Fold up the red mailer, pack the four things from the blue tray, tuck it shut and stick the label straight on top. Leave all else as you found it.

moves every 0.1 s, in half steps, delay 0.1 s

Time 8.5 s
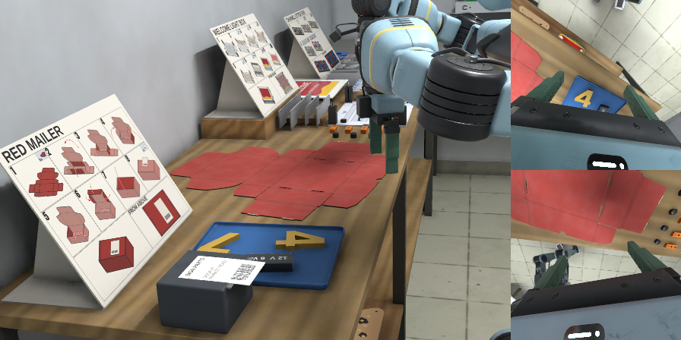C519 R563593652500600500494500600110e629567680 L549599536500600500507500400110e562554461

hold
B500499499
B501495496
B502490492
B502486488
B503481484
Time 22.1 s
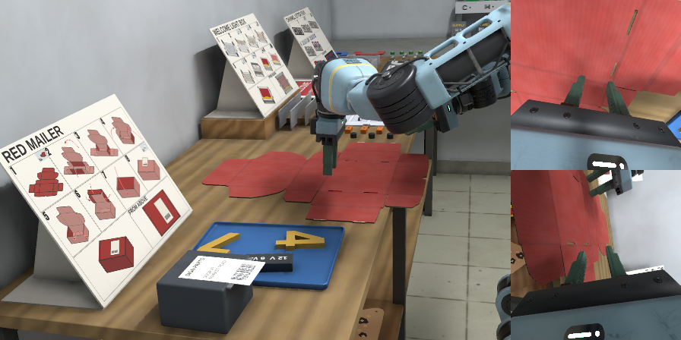C519 R581618653407530478467406508036e680583723 L532628614493600503471501404040e558571539

R542534463498498516500e538532463
R564544483507500525500e558520465
R565548485509502527500e541516471
R556550482509502527500e523520471
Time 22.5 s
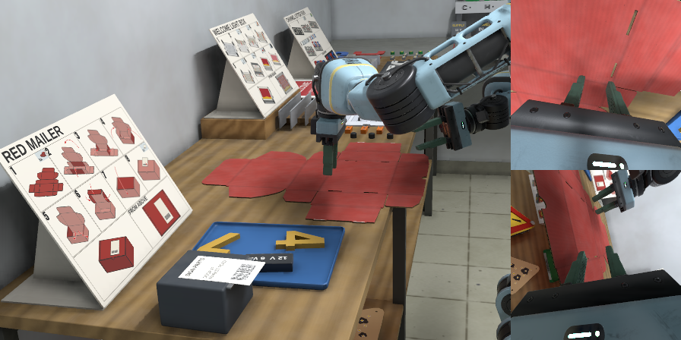C519 R594627645403514478485401505036e688589716 L532628614493600503471501404040e558571539

R540566477509500527500e503534459
R523574475509500527500e486542451
R510548483506500517500e484530466 L500498500
R505520493e494512487
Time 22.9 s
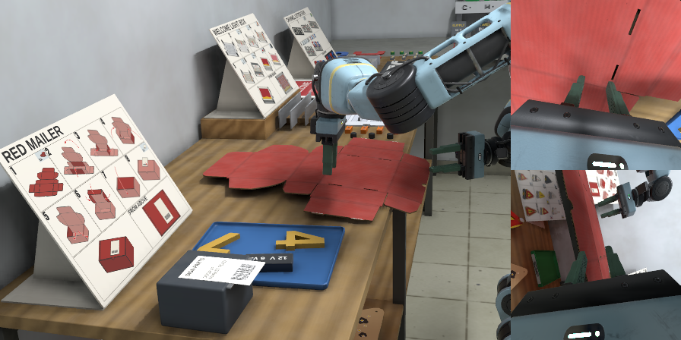C519 R599638641403499478501400500035e687596707 L532628614493600503471501404040e558571539

hold
hold
R502490500
R504478500
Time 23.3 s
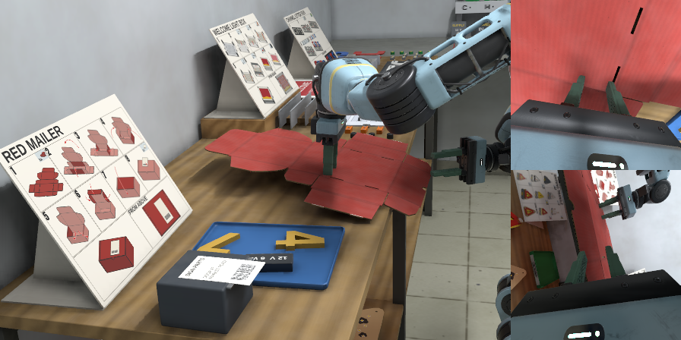C519 R599638641403499478501400500035e687596707 L532628614493600503471501404040e558572539

R506472499
R506472499500500500500
R508478499
R510484499
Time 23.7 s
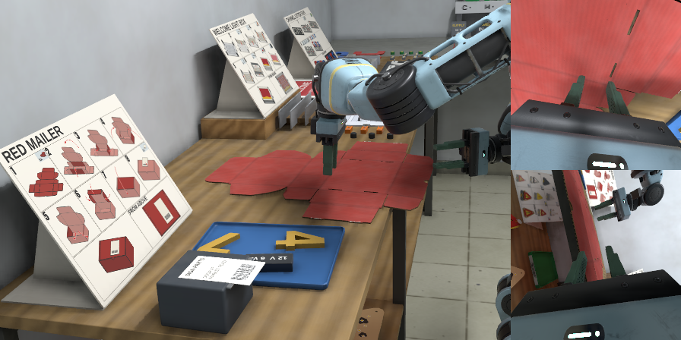C519 R600633641403500478500400500036e689594709 L532628614493600503471501404040e558572539

R516498496
R518516496
R512532497
R504538498
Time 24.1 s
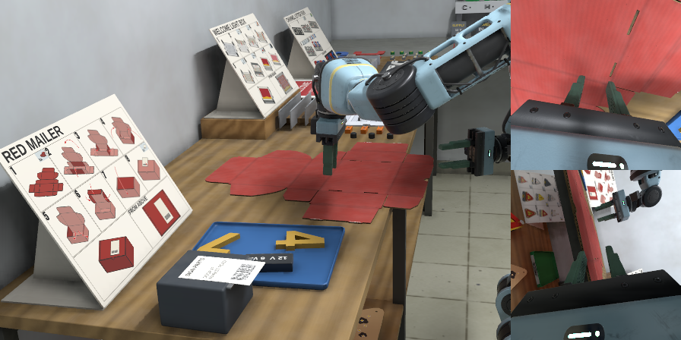C519 R604635640403500478500400500036e690594708 L532628614493600503471501404040e558572539

R500528498
hold
hold
hold
R478500486500502500500 L502514500500502500500
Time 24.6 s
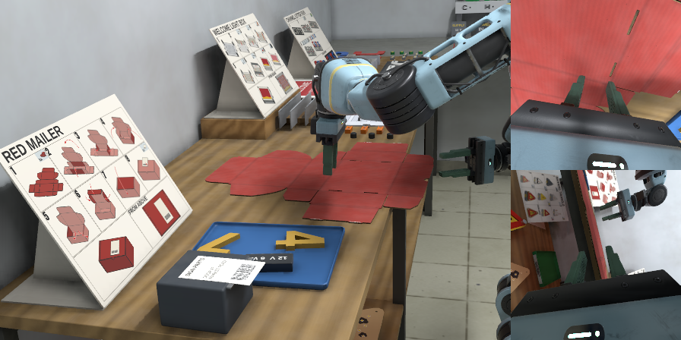C519 R604639640403499477501400500036e689596707 L532628614493600503471501404040e558572539

R457498473 L504526502500506500500
R448496464500502502500 L504532502500508500500
R448498464500504502500 L502528502500506500500
R448498466 L504522502500504500500
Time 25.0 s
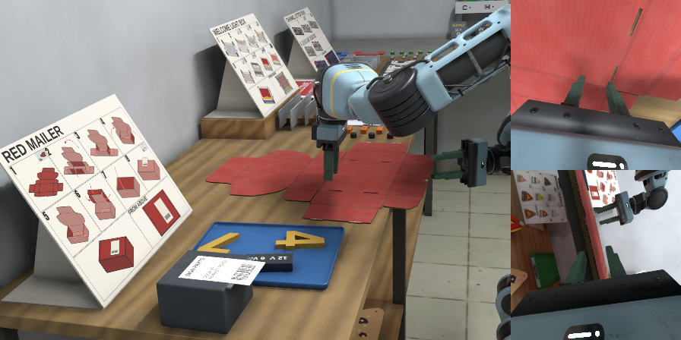C519 R595638634402498479502400500036e684601700 L533634614493600503467501405040e560574540

R450498465502504500500 L502516500
R450496465502504502500 L500514500
R454496467 L500512500
R471498479500502500500 L500506500
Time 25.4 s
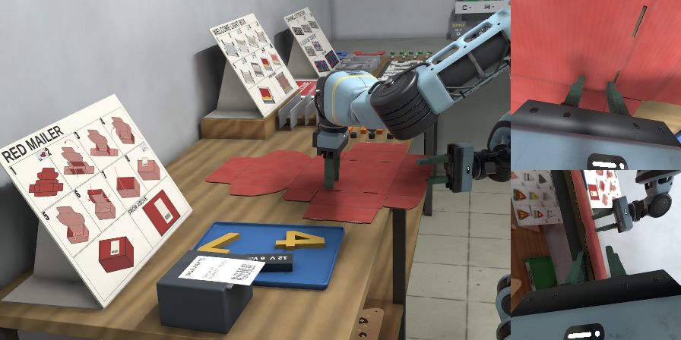C519 R584638626402497482503400499036e678606691 L533637615494600503466501406040e560575540

L500504500
hold
R498500502500500500464
R498500500
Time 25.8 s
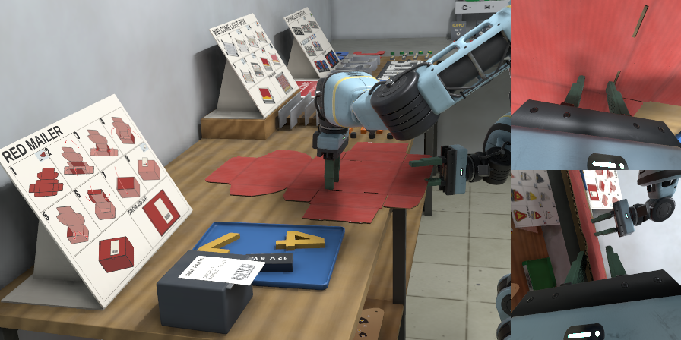C519 R581638625402498483503400499034e678607690 L533637615493600503466500406040e560575540

hold
hold
hold
hold
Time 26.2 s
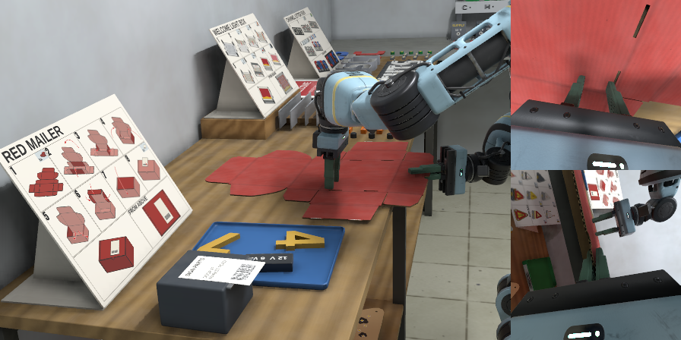C519 R581638625401498483502400498003e678607690 L533637615493600503466500406040e560575540

hold
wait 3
R500496500
hold
hold
